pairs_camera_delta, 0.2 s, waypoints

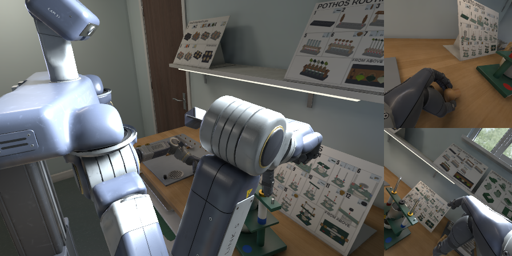R 168 69 443, 28 69 67, 60 -67 44, 96, tips 15 -12 123, 24 105 124, 7 106 126, -10 40 66, -21 39 60. L 62 248 1147, 24 87 -43, -96 15 -24, 28, tips 15 -26 124, 24 -69 125, 6 -69 125, -10 -40 64, -21 -39 58. Base. Camera 675, -6 -93 -37

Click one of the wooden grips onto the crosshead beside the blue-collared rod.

R: position x=+0 y=+0 z=+0 grip=-1 thumb thumb_x=+0 thumb_y=+0 thumb_z=+0 index index_x=+0 index_y=+0 index_z=+0 middle middle_x=+0 middle_y=+0 middle_z=+0 ring ring_x=+0 ring_y=+0 ring_z=-1 little little_x=+0 little_y=+0 little_z=+0 | L: position x=+0 y=-5 z=-2 grip=-16 thumb thumb_x=+0 thumb_y=-12 thumb_z=-3 index index_x=-1 index_y=+6 index_z=-1 middle middle_x=+0 middle_y=+7 middle_z=-2 ring ring_x=+0 ring_y=+0 ring_z=-3 little little_x=+1 little_y=+0 little_z=-2 | base forward=+0 left=+0 turn_left=+0.0
